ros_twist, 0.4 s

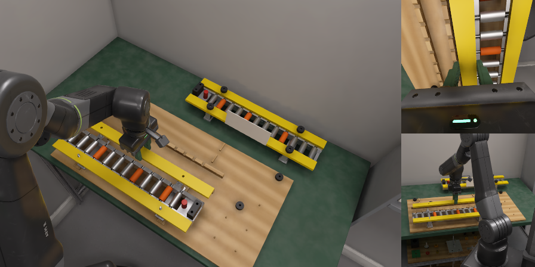R 428 -268 113, -1 -1 -100, -67 74 0, 33. Base. Camera -32 -258 905, 51 -21 -84, -28 -96 6

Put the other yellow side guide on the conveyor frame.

twist: {linear: {x: 0.002, y: 0.022, z: -0.016}, angular: {x: 0.01, y: -0.01, z: 0.00}}
gripper: {position: 0.000}
cmd_vel: {linear: {x: 0.000, y: 0.000}, angular: {z: 0.000}}
